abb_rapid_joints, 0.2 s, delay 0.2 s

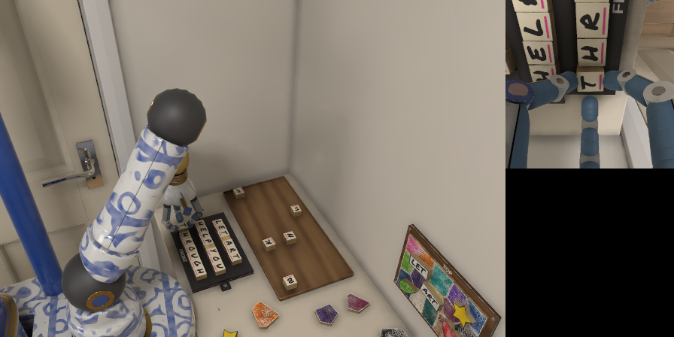R joints -11 33 57 126 -41 43 -61, 243 310 42, -1 0 -100, -93 38 1, 23, tips 0 -21 146, 19 12 147, -13 8 144. Torso joints 498. Camera 203 -620 934, 19 76 -62, 97 -25 -1
MoveAbsJ [-11.0,32.8,57.3,125.9,-41.2,43.2,-61.4], vmax, fine, tool0;
g_MoveTo 23.2;
Set_thumb [0.0,-21.0,146.3];
Set_index [19.2,11.5,146.9];
Set_middle [-13.3,7.7,144.2];
Set_torso [498.0];

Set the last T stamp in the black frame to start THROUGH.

MoveAbsJ [-12.1,33.8,55.8,126.1,-42.3,42.1,-60.1], vmax, fine, tool0;
g_MoveTo 8.4;
Set_thumb [0.0,-17.3,145.0];
Set_index [16.2,7.6,144.9];
Set_middle [-13.6,7.3,143.9];
